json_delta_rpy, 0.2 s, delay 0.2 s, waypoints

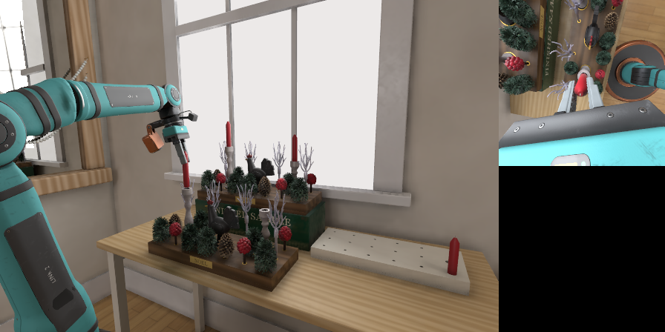R 455 71 330, 13 -23 -97, -87 -50 0, 20. Camera -162 -694 445, 78 60 -15, 61 -79 -2

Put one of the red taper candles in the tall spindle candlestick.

{"arm": {"position": {"x": -0.3, "y": -1.3, "z": 0.0}, "rotation": {"roll": 0.2, "pitch": -0.1, "yaw": 0.1}, "grip": 0.09}}
